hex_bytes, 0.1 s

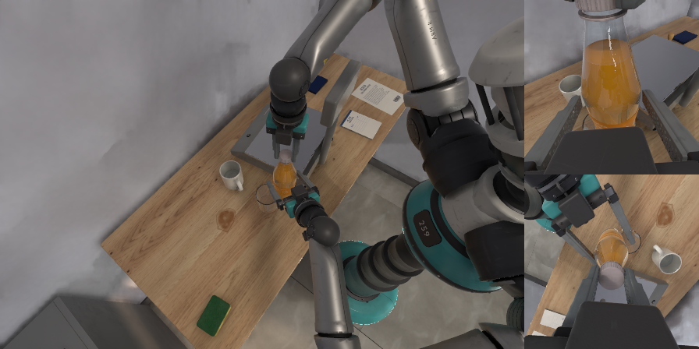R 29 527 351, 0 100 0, -97 0 26, 31. L 28 646 347, -31 47 82, 94 0 35, 80. Camera 893, -5 87 49, 100 6 0

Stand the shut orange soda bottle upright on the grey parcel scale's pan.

75385A800804801863B417DE7FE73D80080080000E
